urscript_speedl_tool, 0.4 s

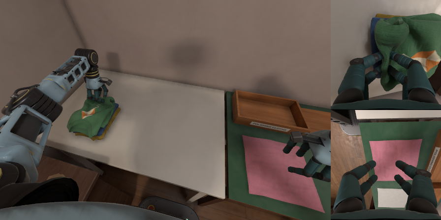R 388 403 127, 0 100 0, 27 0 96, 40, tips 19 -28 131, 19 28 131, -19 28 131, -19 -28 131. L -346 523 485, -5 97 -22, -21 -22 -95, 1, tips 19 9 128, 19 -8 127, -19 -11 129, -19 8 128. Base. Head 14 52. Camera 594, 0 78 62, 100 0 0

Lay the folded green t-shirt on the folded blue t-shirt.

speedl(in_tool([0.000, 0.000, 0.000, 0.00, 0.00, 0.00]), a=5) # right
rq_move(163) # right
set_thumb([0.000, 0.000, 0.000]) # right
set_index([0.000, 0.000, 0.000]) # right
set_middle([0.000, 0.000, 0.000]) # right
set_ring([0.000, 0.000, 0.000]) # right
speedl(in_tool([-0.002, -0.020, -0.001, 0.05, 0.00, 0.00]), a=5) # left
rq_move(255) # left
set_thumb([0.000, 0.000, 0.000]) # left
set_index([0.000, 0.000, 0.000]) # left
set_middle([0.000, 0.000, 0.000]) # left
set_ring([0.000, 0.000, 0.000]) # left
set_base([0.000, 0.000, 0.000])
set_head([0.00, 0.00])
